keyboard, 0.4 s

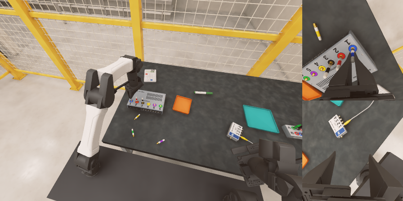R 423 515 119, 32 85 43, 28 35 -89, 75. L -135 612 498, 0 100 0, -74 0 68, 7. Camera 699, 0 79 61, 100 0 0

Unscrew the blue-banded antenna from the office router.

L> d2 q50 x7
